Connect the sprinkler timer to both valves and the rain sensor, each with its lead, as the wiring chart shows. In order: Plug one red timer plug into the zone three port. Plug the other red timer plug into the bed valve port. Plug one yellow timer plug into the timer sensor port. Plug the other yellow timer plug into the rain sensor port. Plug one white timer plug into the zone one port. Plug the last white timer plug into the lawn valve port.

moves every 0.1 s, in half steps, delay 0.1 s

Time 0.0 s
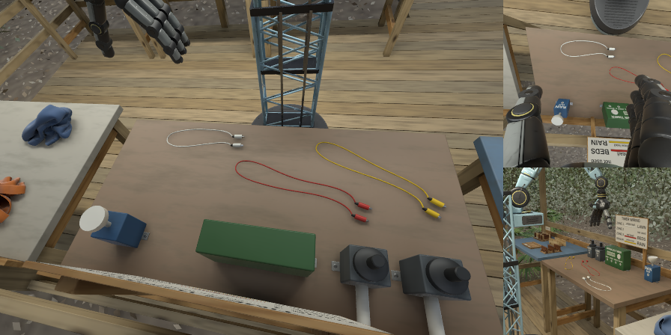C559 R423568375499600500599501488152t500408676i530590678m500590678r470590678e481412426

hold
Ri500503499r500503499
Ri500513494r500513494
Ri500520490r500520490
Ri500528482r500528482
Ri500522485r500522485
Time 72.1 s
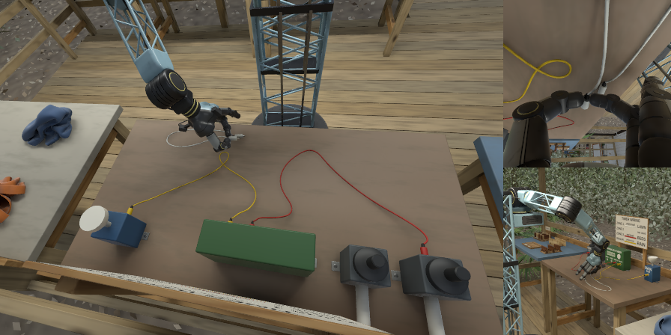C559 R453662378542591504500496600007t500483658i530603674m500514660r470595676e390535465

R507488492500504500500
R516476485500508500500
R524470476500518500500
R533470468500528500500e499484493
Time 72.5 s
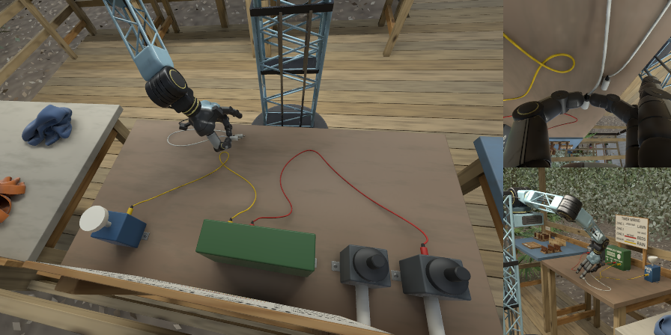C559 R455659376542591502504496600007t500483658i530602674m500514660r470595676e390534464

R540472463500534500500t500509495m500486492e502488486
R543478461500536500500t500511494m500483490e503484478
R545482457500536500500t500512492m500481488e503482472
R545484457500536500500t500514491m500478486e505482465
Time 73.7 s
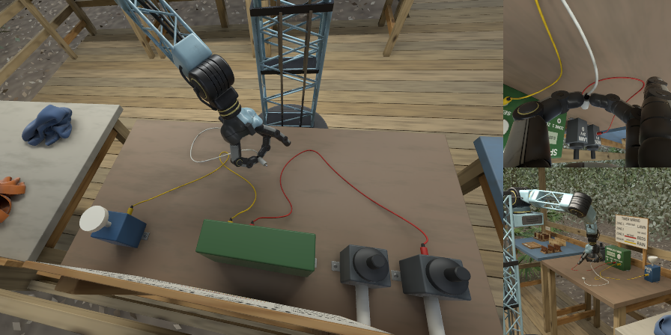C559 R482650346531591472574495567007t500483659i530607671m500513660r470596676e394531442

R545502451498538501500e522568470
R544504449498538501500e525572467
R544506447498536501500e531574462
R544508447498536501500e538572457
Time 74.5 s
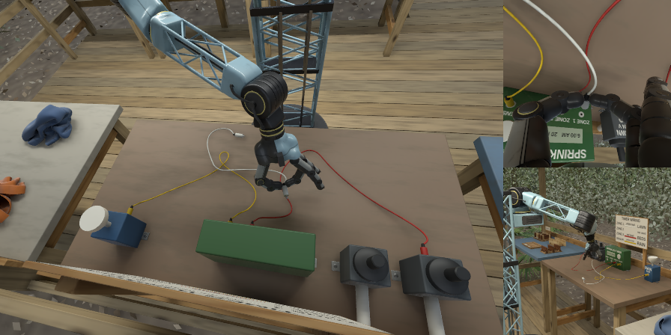C559 R501653322513591461598494518007t500483659i530607671m500513660r470596676e408558424

R536524436498534501500e558474403
R530528438498530501500e559472410
R520524451498518501500e547486437
R509516467500508500500
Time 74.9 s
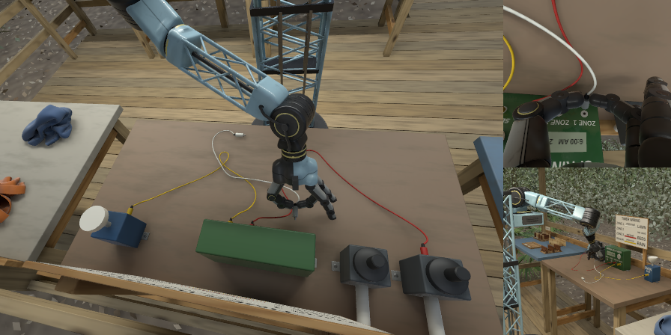C559 R508659308502591459600495495007t500483659i530607671m500513660r470596676e420555404

R502508486500502500500
hold
R500502500
hold
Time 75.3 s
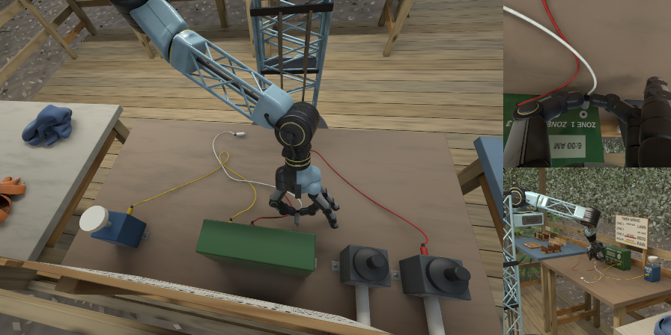C559 R508660305501591459600496493007t500483659i530607671m500513660r470596676e423555400

R500500500
hold
R499498493
R499500480500502500500
R499500470
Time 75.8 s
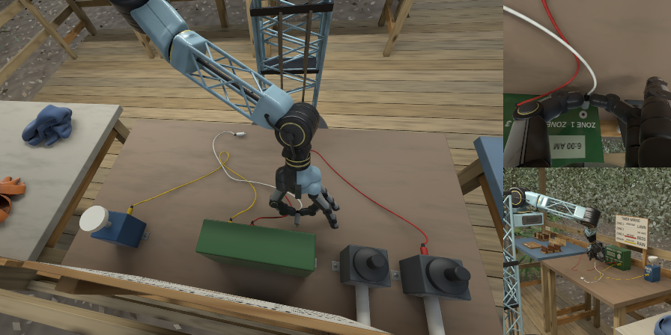C559 R508660304501591459600496493007t500483659i530607671m500513660r470596676e424554398

R499500470500502500500e514502486
R499500473e511506491
R498500478
R496500483
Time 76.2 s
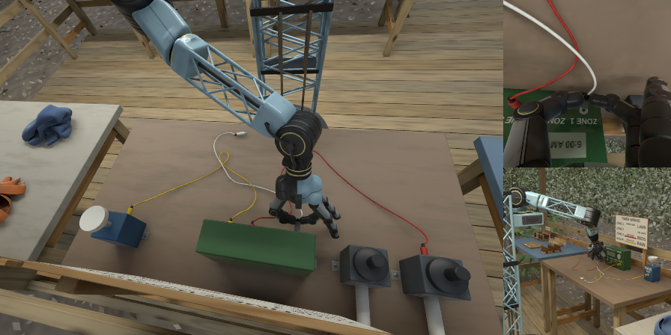C559 R508660298501591459600495492007t500483659i530607671m500513660r470596676e426555396

R497502490
R499502493
R499500493
R498500491
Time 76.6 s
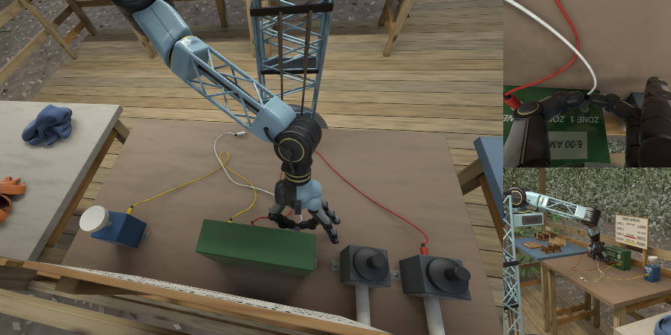C559 R507661296501591459600496492007t500483659i530607671m500513660r470596676e427554395

R500498490
R500498490
R498498488
R497498487
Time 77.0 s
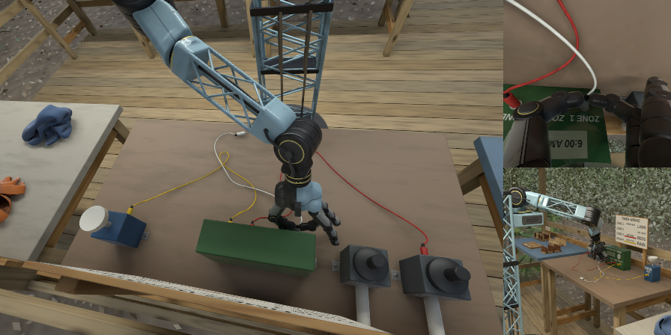C559 R507661294501591459600496492007t500483659i530607671m500513660r470596676e428554394

R499498486
R499500486
R498500484
hold
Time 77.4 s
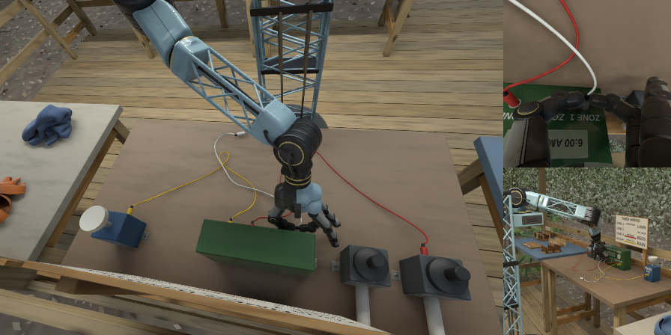C559 R507661293501591459600496492007t500483659i530607671m500513660r470596676e428554394

hold
R501498494
R500498500e498506504
R500498503
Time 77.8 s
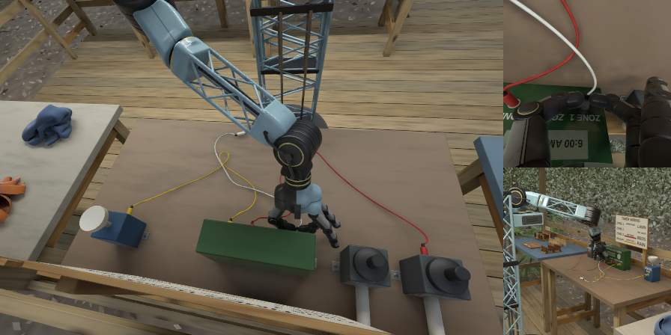C559 R507661293501591459600496491007t500483659i530607671m500513660r470596676e428554394

R501500504
Rt500516489i500501499m500476484r500498500
Rt500518488m500474482
Rr500499500
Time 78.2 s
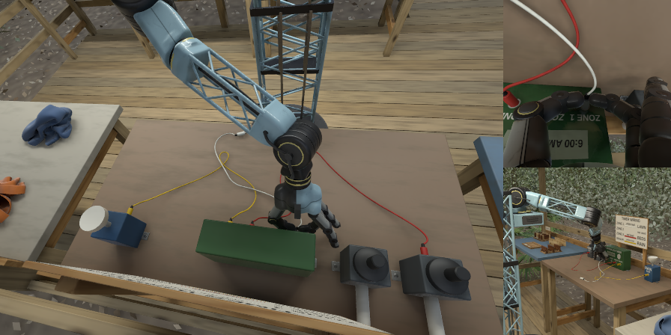C559 R507661293501591459600496492007t500483659i530606672m500513661r470594676e428554394

hold
hold
R502500499
R499500493t500514491i500504498m500479487
Rt500505497i500501499m500492496
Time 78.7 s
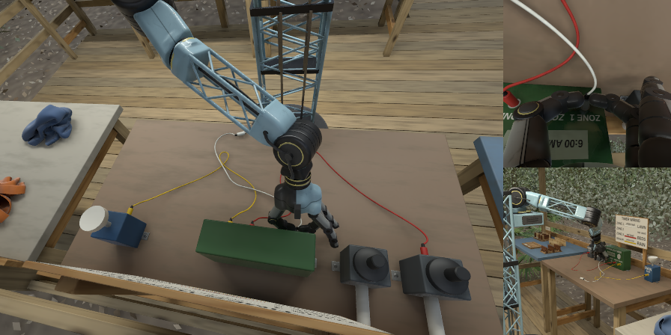C559 R507661293501591459600496492007t500483659i530603673m500513661r470594676e428554394

R499498496t500499500i500499500m500500501
R500498497i500499501m500501500
R500500500t500499500
Rt500498500m500502500
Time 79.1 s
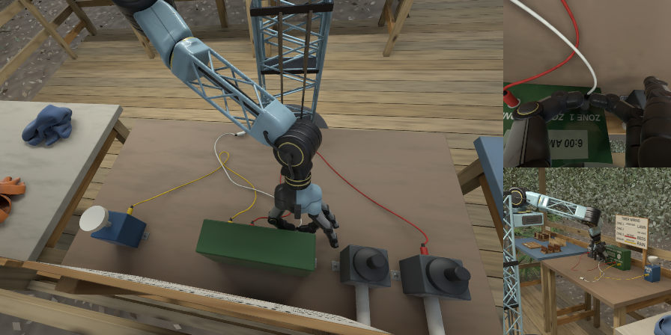C559 R507661293501591459600495492008t500482659i530603673m500513661r470594676e428554394

Rt500496500i500502499m500504500r500504498
Rt500493500i500508495m500508500r500513494
Rt500495499i500514490m500506499r500520489
Rt500498499i500511492r500520488
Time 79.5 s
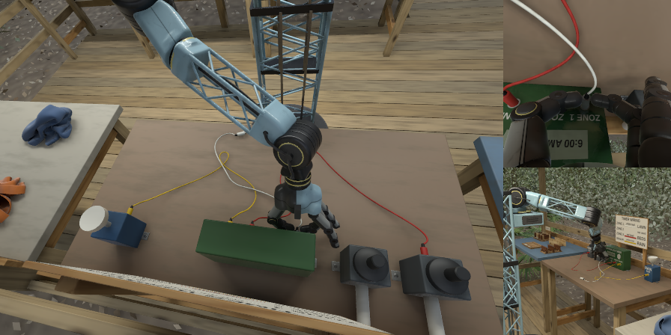C559 R507661293501591459600496492018t500478659i530608670m500519661r470602673e428554394

Ri500506495r500516489
Ri500509492r500512491
Ri500509492e503480490
Ri500511491m500499500r500504496e508460478
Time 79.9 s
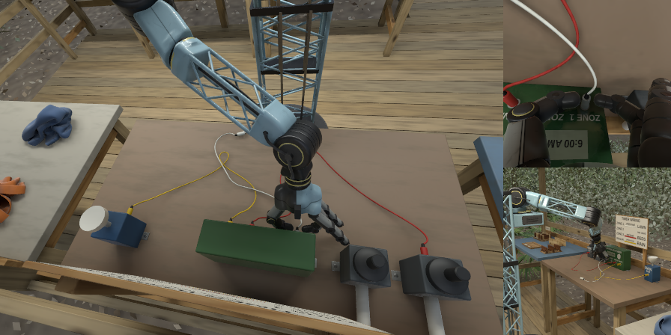C559 R507661293501591459600496492021t500477658i530613666m500521660r470620661e428554394

Re512450473
Ri500508493r500501499e511452476
Ri500503497r500505496e513456477
Rr500505496e512458480
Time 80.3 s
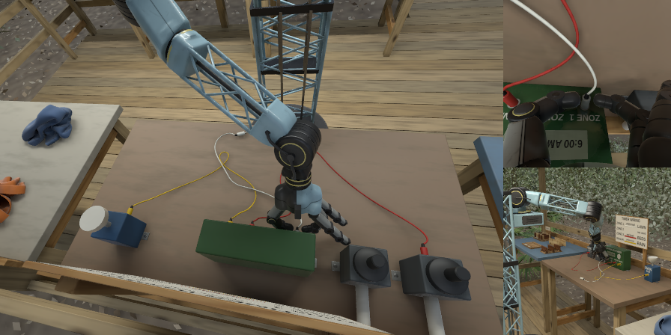C559 R507661293501591458600496492020t500477658i530623658m500520660r470620661e430545389

Re517454476
R500496503e515450478
R496484514e506448488
R493472526500494500500
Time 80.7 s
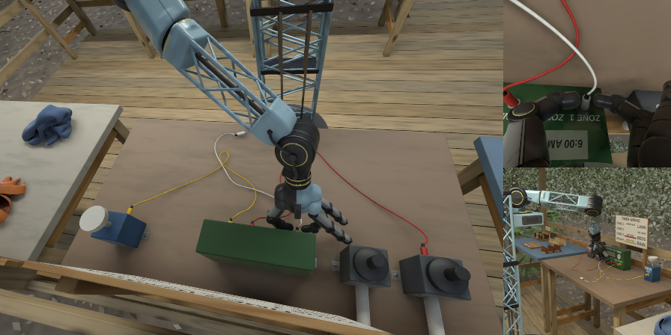C559 R507661294501591458600496492020t500477658i530624657m500520660r470624658e433532384

R484464541500482500500
R476466553502472499500
R469468558502466499500
R469474561500464500500e457444542
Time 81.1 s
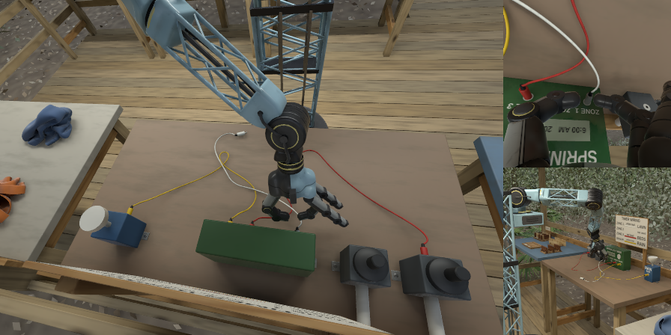C559 R503653303507591459600496507020t500477658i530624657m500520660r470623658e425520391

R469480561500464500500e464444539
R468484559502462499500e472438535
R465486559502462499500
R465490559502464499500
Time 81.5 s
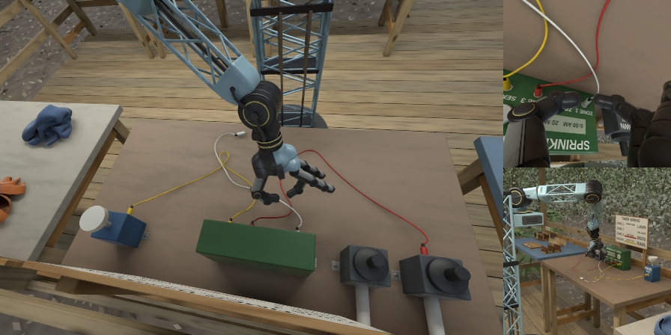C559 R498649315516591461595496530020t500477658i530624657m500520660r470623658e419511397

R466492557502464499500
R466494557502462499500
R465496556503462500500
R465498556503462500500
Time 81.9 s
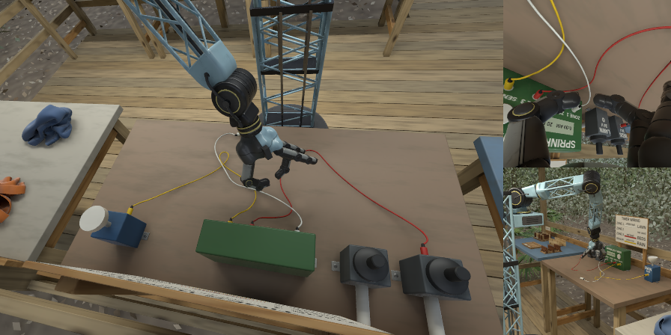C559 R491647328526591467583496555020t500477658i530624657m500520660r470623658e419496401

R465500556500464500500
R464500554500464500500
R462502556502462499500
R464500551503462500500
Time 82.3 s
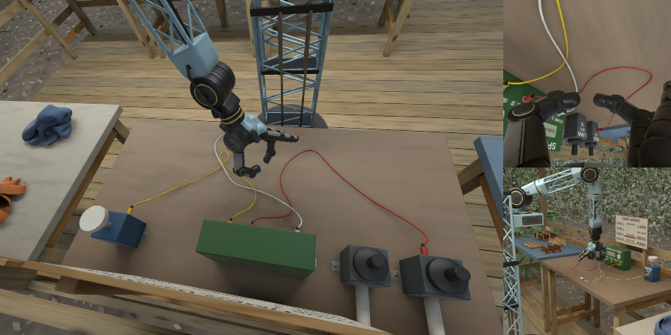C559 R484647341534591475565496576020t500477658i530624657m500520660r470623658e432479394

R466504553501462502500
R462504556500464500500
R462506556502464499500
R466508553503462500500e514502486
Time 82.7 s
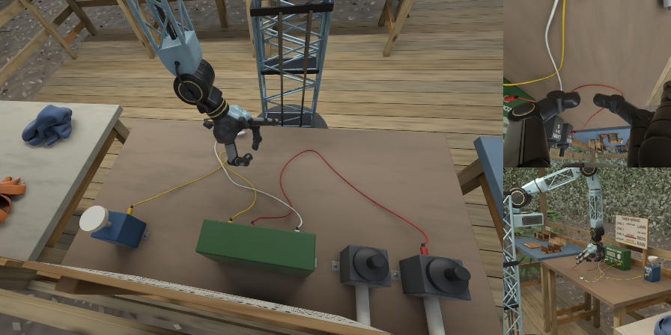C559 R476648353540590485542496591020t500477658i530624657m500520660r470623658e442473388

R467510552501462502500e510502490
R464512551501464502500e507510489
R464512551502464499500e507510489
R467512552502464499500e505512491
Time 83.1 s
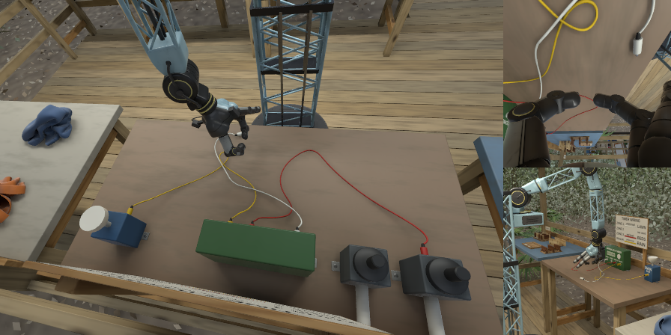C559 R469650365542591497516496599020t500477658i530624657m500520660r470623658e444473387

R469514551501464502500e513516484
R466516550501464502500e524516476
R466518547501464502500e529520472
R469522548503464500500e533524468
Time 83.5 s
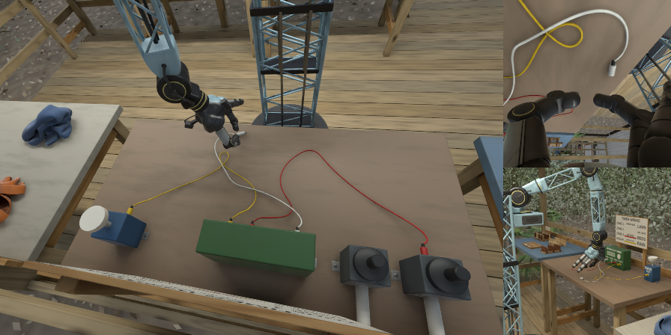C559 R460653378541591510485496599020t500477658i530624657m500520660r470623658e447477383

R469522545501466502500e535528467
R474522538500470500500e530528471
R481522528500480500500e513526482
R488520520501490502500e501520492
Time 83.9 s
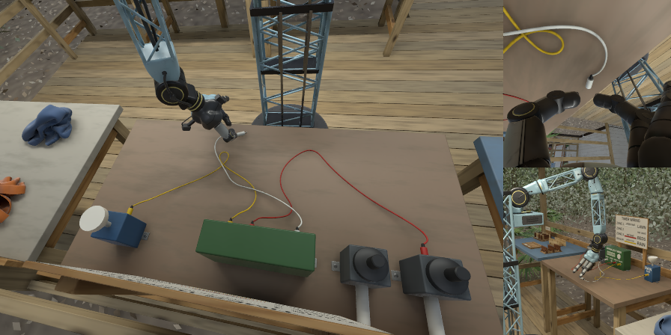C559 R455657386538590519464496593020t500477658i530624657m500520660r470623658e451481378

hold
R500504503
hold
R500500500
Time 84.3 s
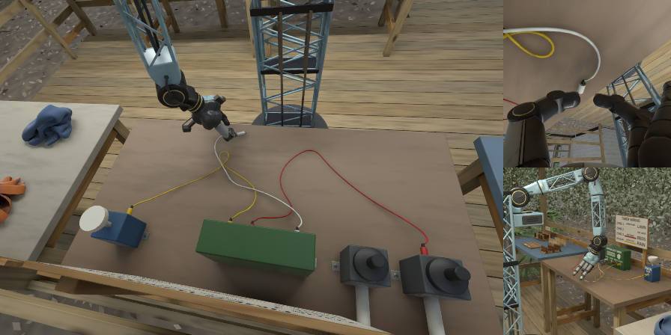C559 R454660389537591521460496591020t500477658i530624657m500520660r470623658e451484377

R501502502
R511514504
R521528507500498500500
R522538505
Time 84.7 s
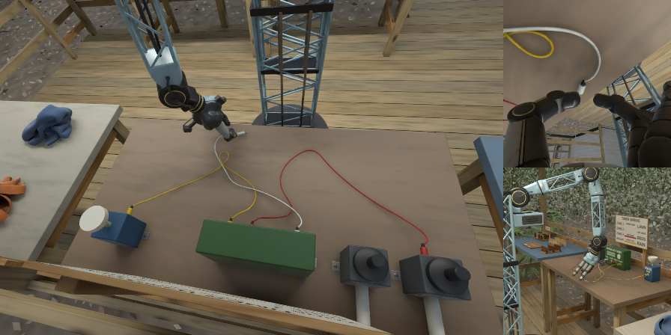C559 R455661389537591521460496591020t500477658i530624657m500520660r470623658e451485377

R517540505
R507534502
R501526502
R500516500
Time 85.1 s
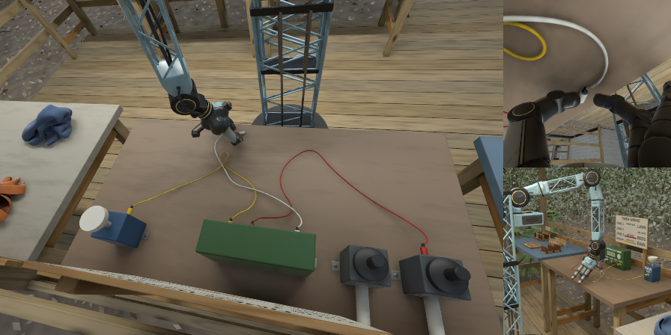C559 R458669390537590521459495591020t500477658i530624657m500520660r470623658e450493375

hold
hold
R500500500t500502500m500498500
Rt500505500m500495500
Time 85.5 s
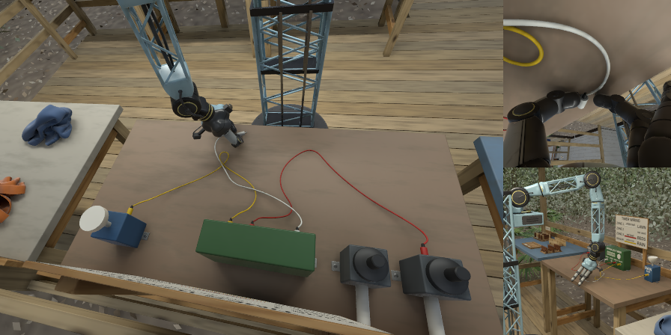C559 R458671390537591521459496591020t500477658i530624657m500520660r470623658e449494375

hold
Rt500504500m500495500
Rt500504500m500495500
Rm500495500
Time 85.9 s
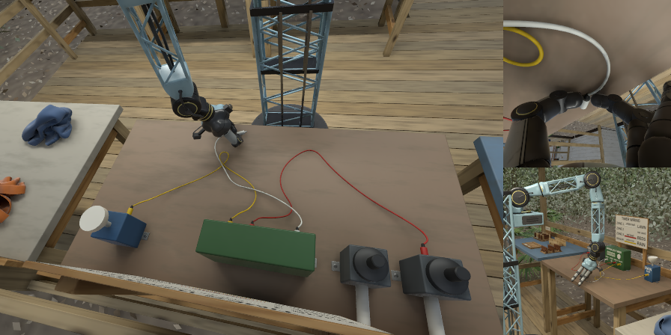C559 R458671390537591521459496591011t500481658i530624657m500516660r470623658e449495375

Rt500504500m500495500
Rt500503498i500499501m500494497r500501499
Rt500510494i500494505m500483490r500498502
Rt500516489i500493506m500474482r500494505
